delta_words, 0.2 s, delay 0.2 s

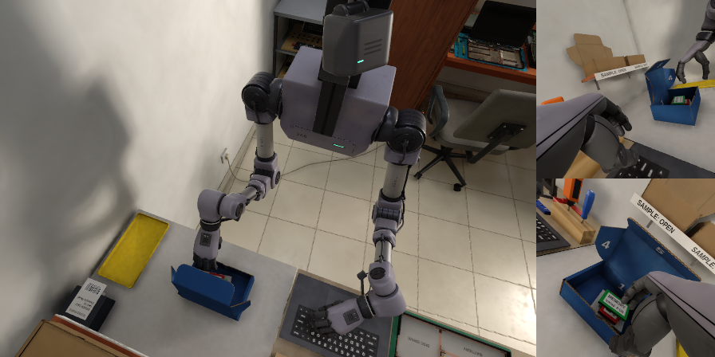R -165 972 311, 0 100 0, -19 0 -98, 52, tips 15 13 124, 24 80 125, 5 80 125, -14 81 122, -35 81 109. L 167 977 135, -54 84 10, 75 42 51, 29, tips 15 -25 125, 22 -69 126, 5 -69 126, -13 -69 122, -33 -70 109. Base. Camera 1921, 1 84 54, 100 -1 0

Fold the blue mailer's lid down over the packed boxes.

R left 1 close 1t500500500i500500500m500500500r501499500l500500500 L left 1 tipaway 0 close 1t500499500i500501499m500500500r500500500l500500500 B498437500
